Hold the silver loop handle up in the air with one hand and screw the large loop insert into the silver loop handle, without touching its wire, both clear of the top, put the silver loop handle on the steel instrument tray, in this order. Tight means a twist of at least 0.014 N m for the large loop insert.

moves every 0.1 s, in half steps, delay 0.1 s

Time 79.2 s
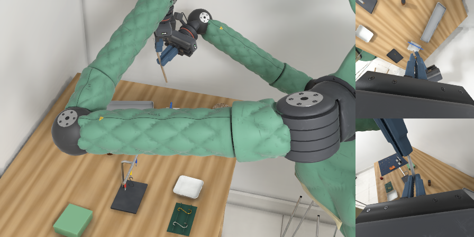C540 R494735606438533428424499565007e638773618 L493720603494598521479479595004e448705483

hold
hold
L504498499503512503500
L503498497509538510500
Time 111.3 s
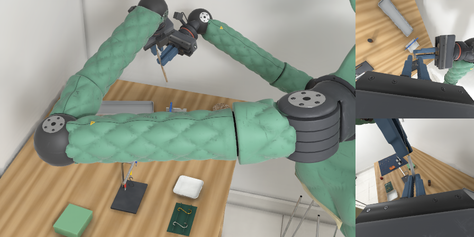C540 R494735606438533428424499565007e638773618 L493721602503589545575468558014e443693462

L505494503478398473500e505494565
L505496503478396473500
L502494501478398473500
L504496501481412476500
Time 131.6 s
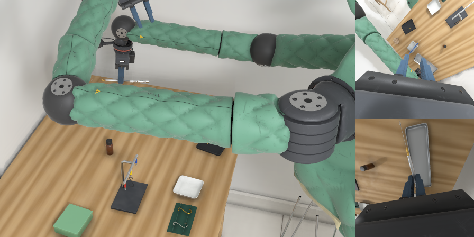C540 R457780642494600496493504600007e586728620 L484698604531595500412529463030e446683486

R502538506
R506520500
L506496500
hold
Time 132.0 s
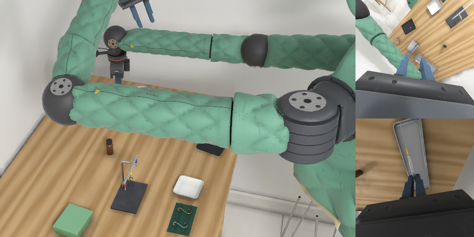C540 R455789644500600500497500600007e580726615 L484698604531595500412529463030e446683486

hold
hold
R504496499
L504496501
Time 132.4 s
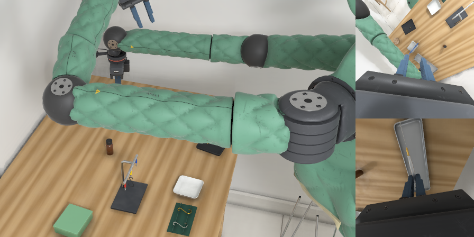C540 R455789644500600500497500600007e580726614 L484698604531595501412529463030e446683485

hold
hold
hold
R504494501501502498500
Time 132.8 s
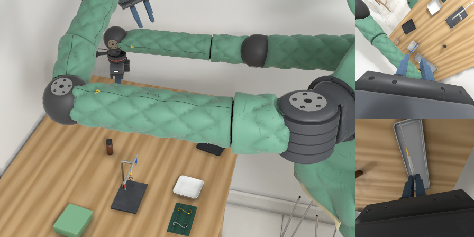C540 R455790644500600500497500600007e580726615 L484698604531595500412529463030e446683486

R505494505501502496500
R504494505500502494500
R505496505
hold
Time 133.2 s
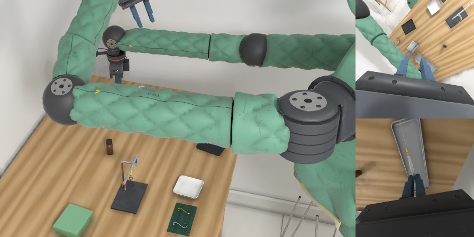C540 R455789645503600500498500600007e578724613 L484698604531595500412529463030e446683486

R507494502500500500500
hold
hold
R503496497 L504498499
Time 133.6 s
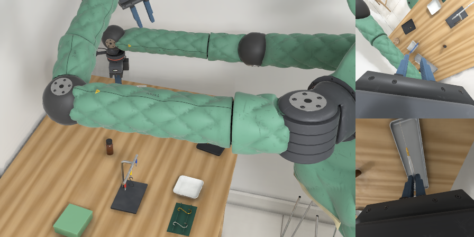C540 R455789646504600500498500600007e577724613 L484698604531595500412529463030e446683486

R503504497e466496466 L504506499e503514510
R504518499e466510466 L504520501e503528510
R506538498e466522468 L504534501e503544510
R504548499e467524470 L502546501e502552508
